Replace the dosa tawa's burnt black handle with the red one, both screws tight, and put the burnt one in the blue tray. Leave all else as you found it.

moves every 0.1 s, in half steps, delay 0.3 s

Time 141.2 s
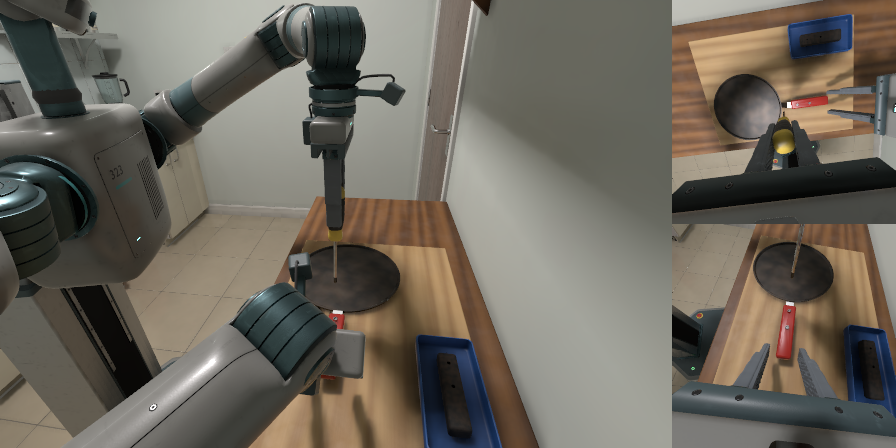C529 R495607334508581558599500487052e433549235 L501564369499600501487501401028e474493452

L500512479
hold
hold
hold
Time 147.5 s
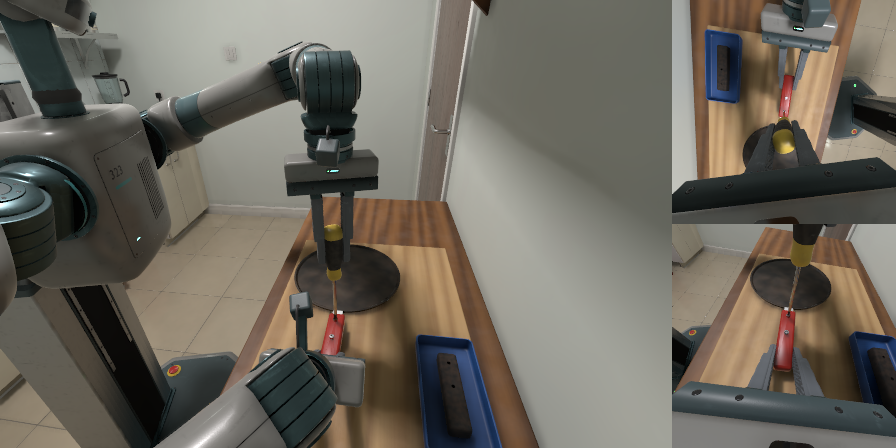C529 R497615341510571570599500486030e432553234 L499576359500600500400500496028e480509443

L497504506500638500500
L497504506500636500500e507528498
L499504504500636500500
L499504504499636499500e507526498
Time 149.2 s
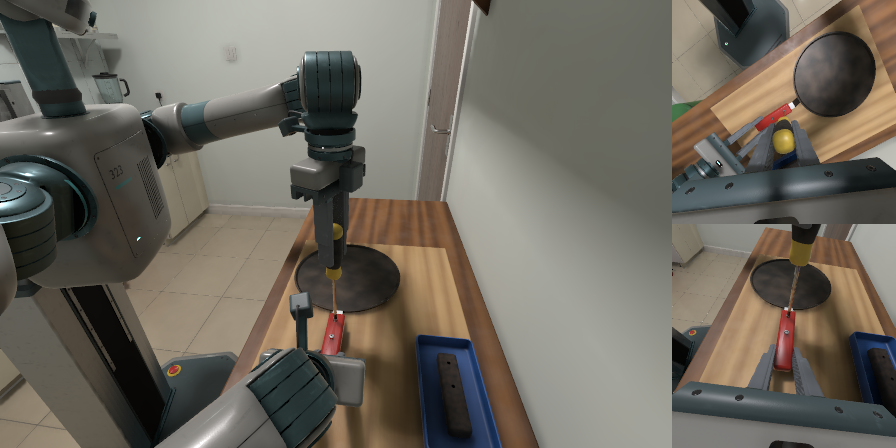C529 R497615341510571570599500486030e432553234 L499576360499600500553500585028e484523443

L497498500500366500500
L499498501500366500500e493476493
L500498500500366500500
L500496500500364500500e490470493
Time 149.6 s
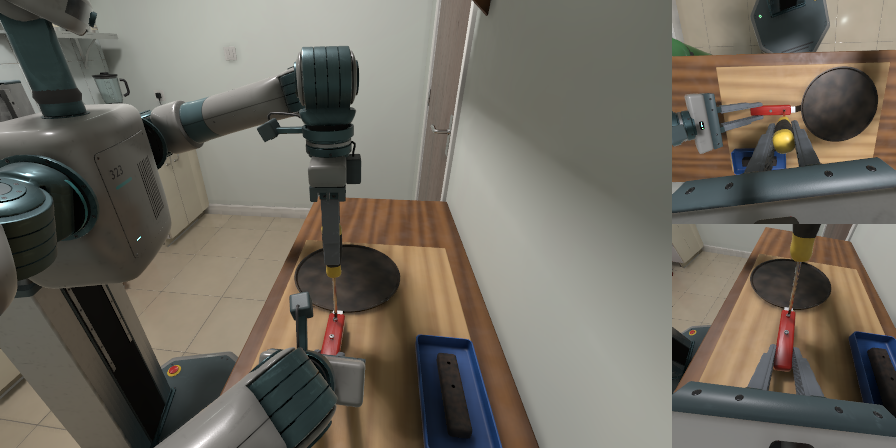C529 R497615341510571570599500486030e432553234 L499575360500600500491500600028e483518443

L500498500500364500500
L499498501500364500500
L499498501500366500500e490472493
L499496501500366500500
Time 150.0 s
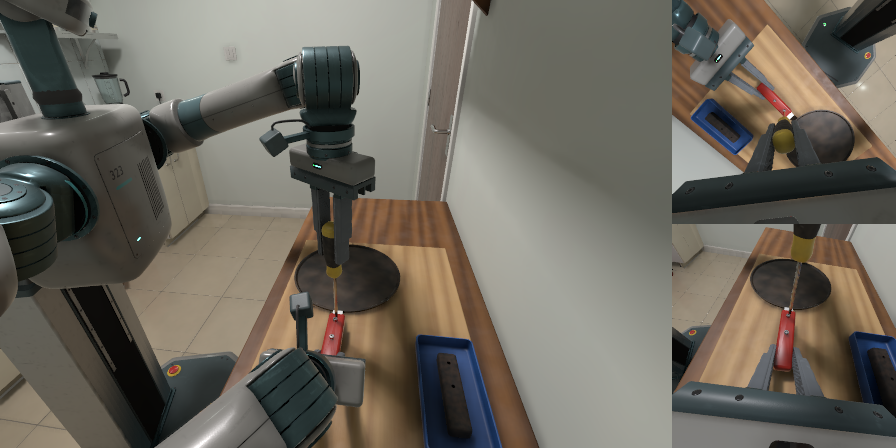C529 R497615341510571570599500486030e432553234 L499575359500600500420500561028e482513443

L499496501500364500500e485466492
L500498503500364500500
L499498504500364500500e485466492
L499496504500366500500
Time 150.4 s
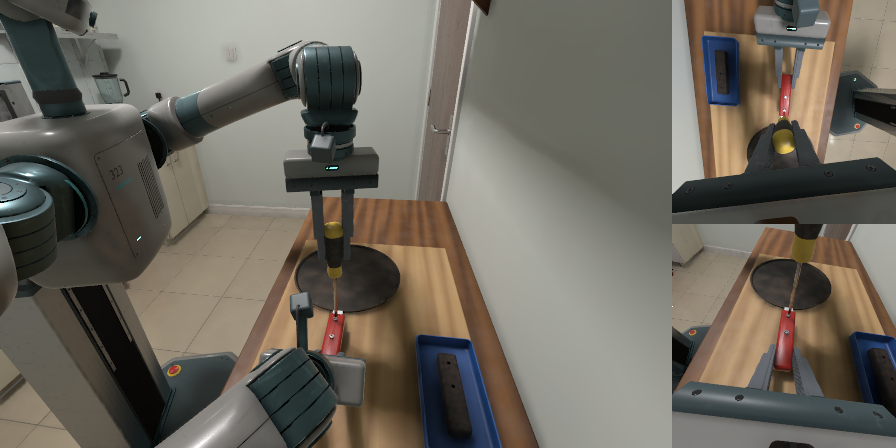C529 R497615341510571570599500486030e432553234 L500575359500600500402500482028e480508442

L499496504500366500500e483464489
L497498503500366500500
L497498503500364500500e478462488
L496496504500364500500
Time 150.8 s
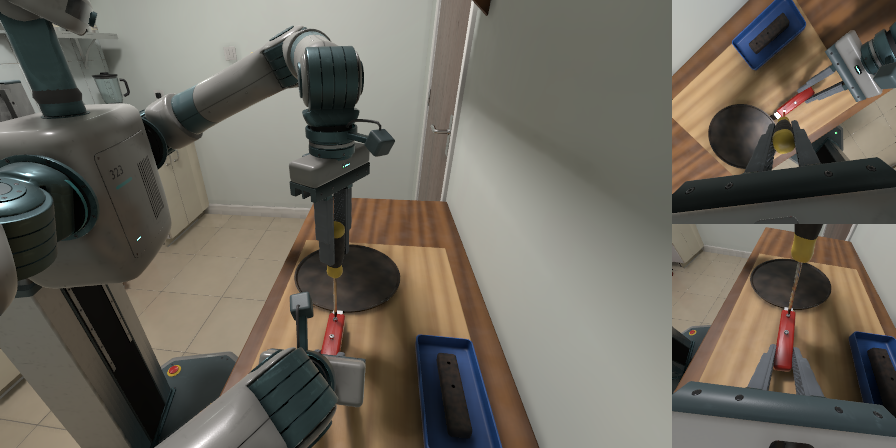C529 R497615341510571570599500486030e432553234 L500575360500600501448501414028e477502441

L497496506499364499500
L496496504499364499500e474460484
L497498503500366500500
L496498502500374500500e468458473
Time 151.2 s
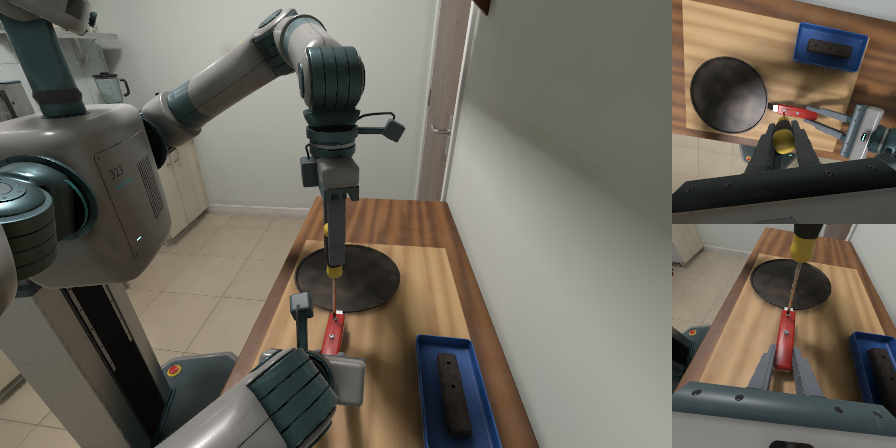C529 R497615341510571570599500486030e432553234 L500575360499600501529501404028e473495440

L497506503500412500500
L497512503500462500500
L497510503500532500500
R497498503 L499506501500588500500
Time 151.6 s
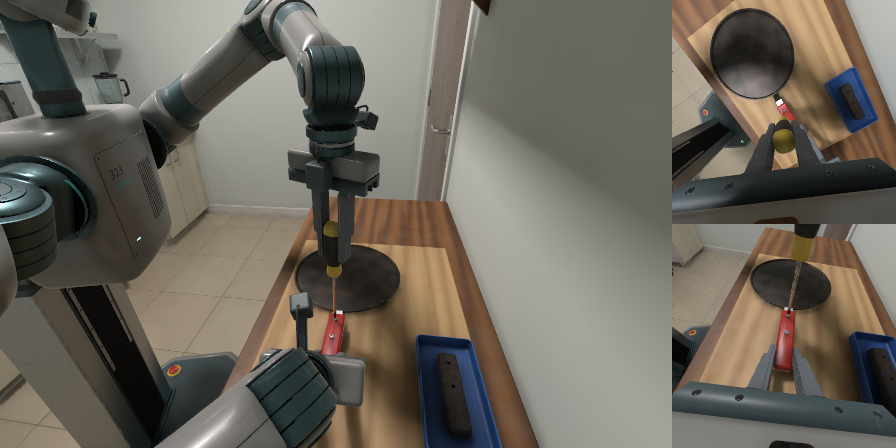C529 R497615341510571570599500486030e432553234 L500575360499600500590501456028e468487437

L499506501500622500500e533550517
L500504500499634501500
L500504500499638501500e530550514
L500504500499638501500
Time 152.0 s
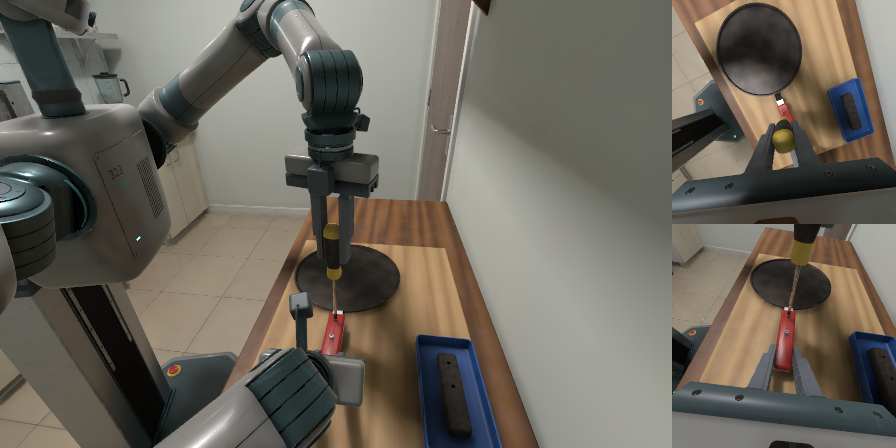C529 R497615341510571570599500486030e432553234 L500576360500600500588500453028e469488437

L499504501499638501500
L497504500500636500500e524548506
L497504500500636500500
L497504500500638500500e519542503
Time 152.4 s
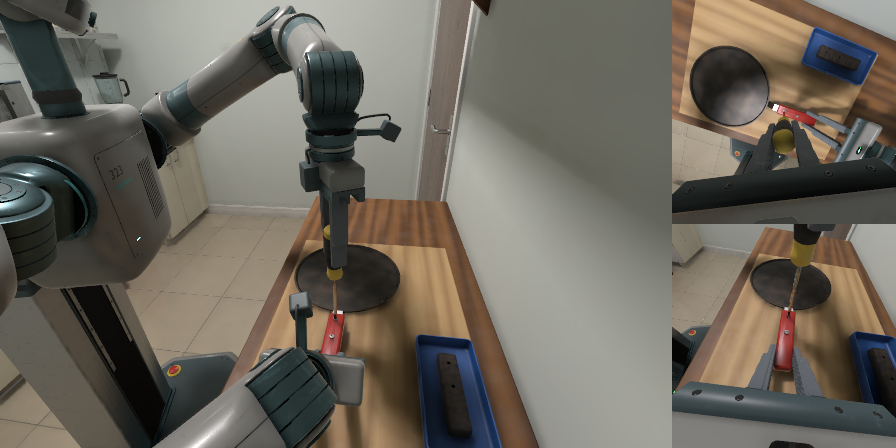C529 R497615341510571570599500486030e432553234 L500576360500600500525500403028e474495440

L496504502500638500500
L496504502500638500500
L496504502500638500500e517542499
L497504503500638500500
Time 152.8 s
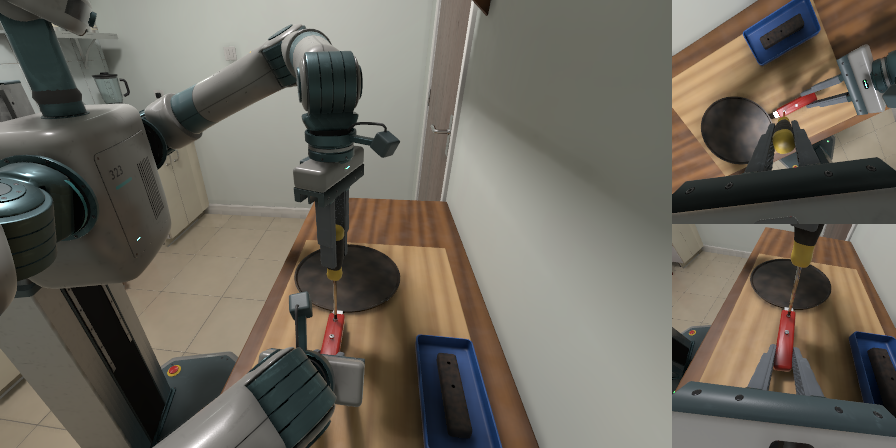C529 R497615341510571570599500486030e432553234 L500576359500600500445500417028e478503441

L497504503500636500500e513536498
L497504503500636500500
L497504503500638500500e510534498
L496504504500638500500
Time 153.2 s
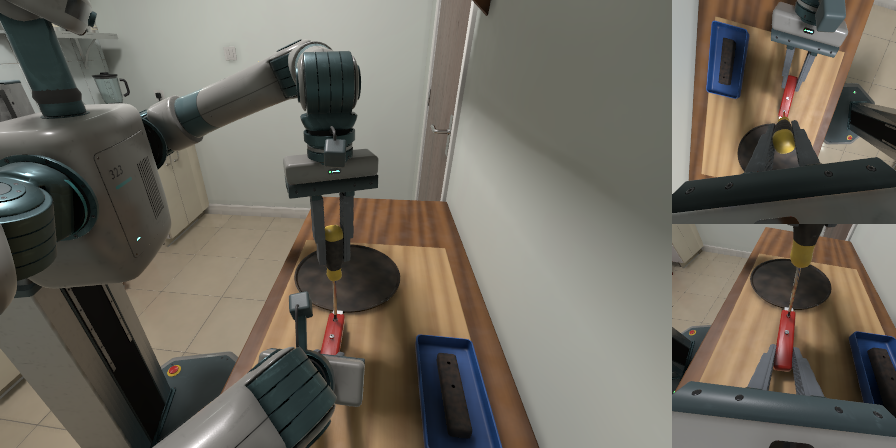C529 R497615341510571570599500486030e432553234 L499576359500600500401500486028e480509442

L496504504500638500500
L497504506499636499500e510530498
L499504504500636500500
L499504504500638500500
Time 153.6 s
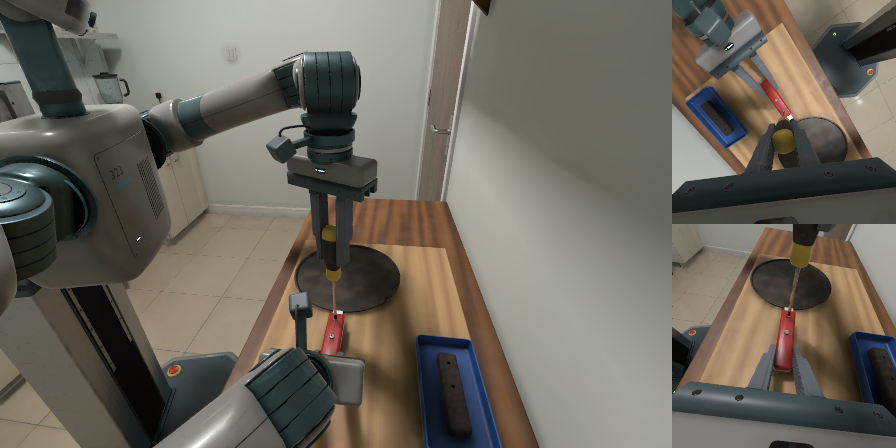C529 R497615341510571570599500486030e432553234 L499576359500600500423500564028e482515443

L499504504499638499500e507528498
L499504504499630499500
L499504504499590499500
L499504501500546500500
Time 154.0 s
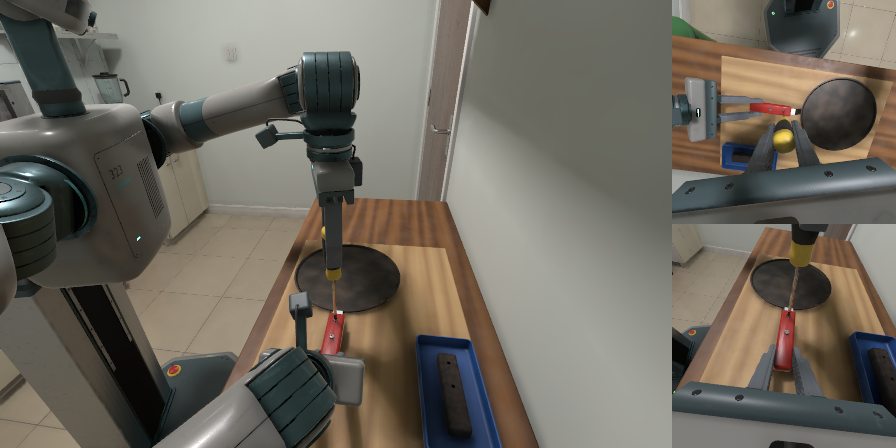C529 R497615341510571570599500486030e432553234 L499576360500600500496500600028e484519443

L499504501500516500500
hold
hold
L499496501
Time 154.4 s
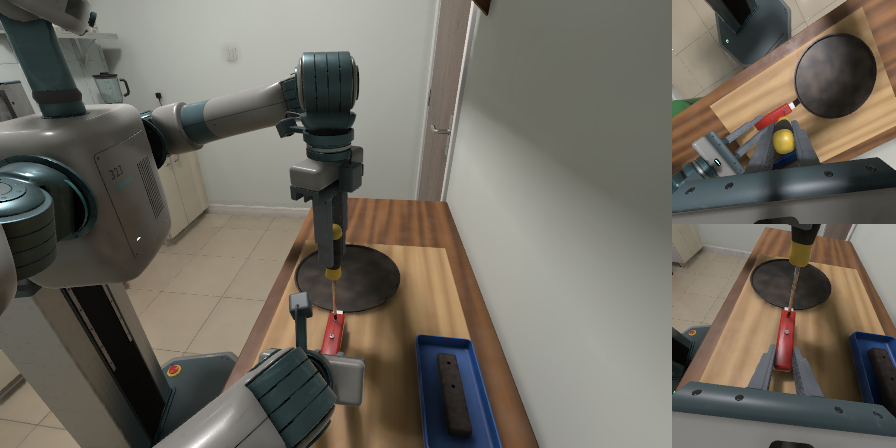C529 R497615341510571570599500486030e432553234 L499576360500600500552500585028e484522443

L499488501500492500500
L499488501500454500500
L497490500499410499500e496480499
L497494500499378499500e494476500
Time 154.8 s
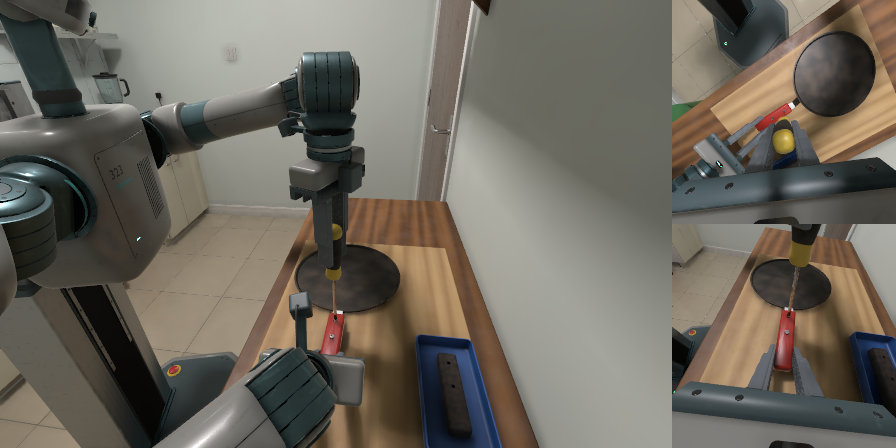C529 R497615341510571570599500486030e432553234 L499576360500600500554500584028e484522443

L497496500500368500500
L497496500500366500500e493476493
L499498501500366500500
L500498500500364500500e491474495
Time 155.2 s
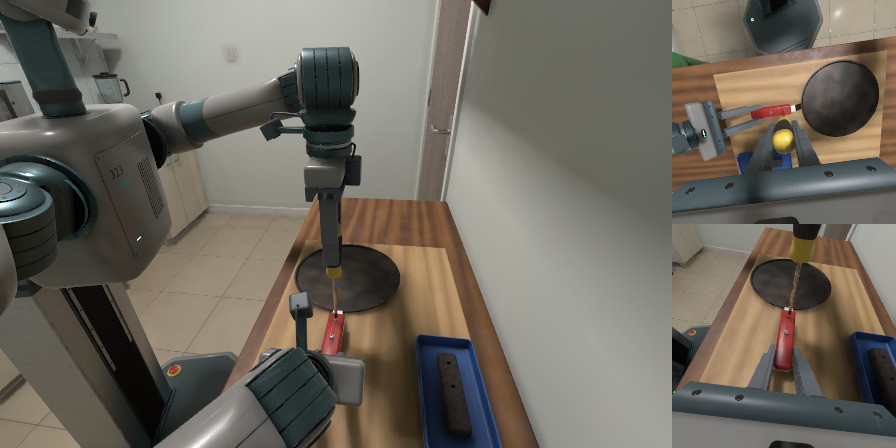C529 R497615341510571570599500486030e431553234 L499575360500600499502501600028e483519443

L499498501500364500500
L500496500500364500500
L499496501500366500500e491472492
L499496501500366500500
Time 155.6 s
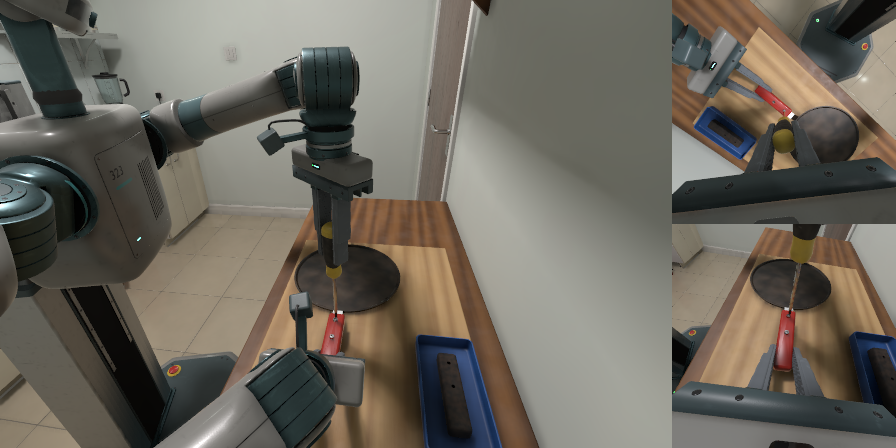C529 R497615341510571570599500486030e431553234 L499575359500600500427500568028e482515443

L500498503500366500500e487466494
L499498501500364500500
L500498503500364500500
L499498504500364500500e485468489
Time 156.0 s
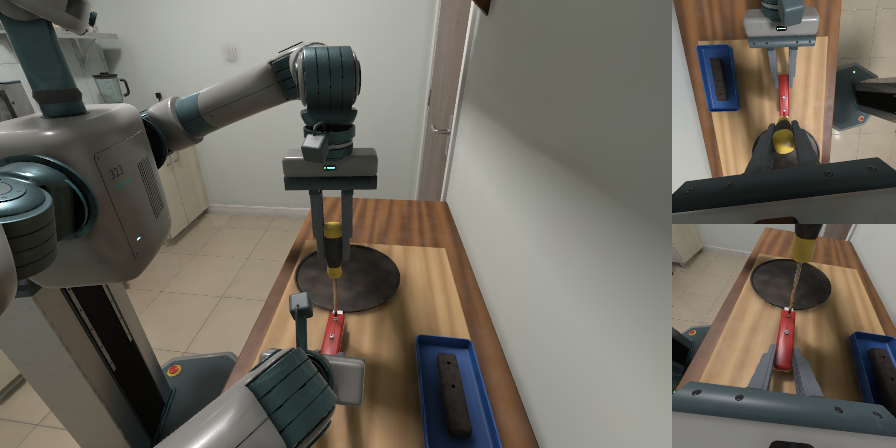C529 R497615341510571570599500486030e431553234 L500575359500600500400500492028e480509442

L499498504500366500500
L499496504500366500500e481462488
L497496503500364500500
L497496503500364500500e478460488
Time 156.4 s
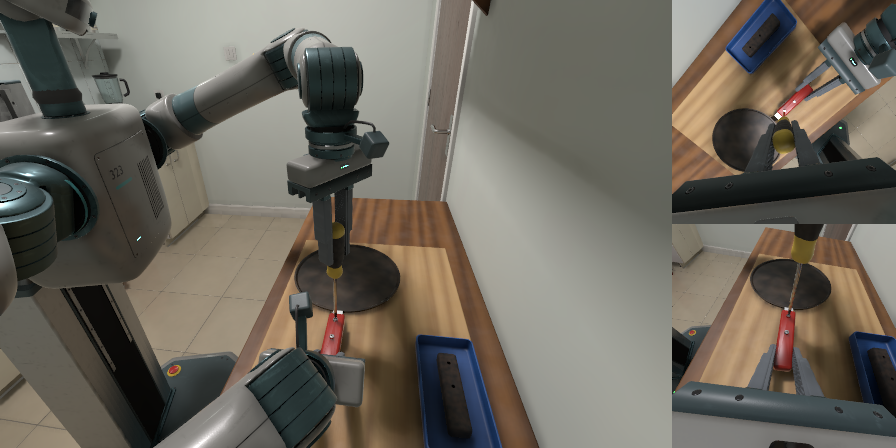C529 R497615341510571570599500486030e431553234 L500575359500600501440501420028e478503442

L497498503500364500500
L497496506499366499500
L496498504499366499500e472460483
L496498504500366500500
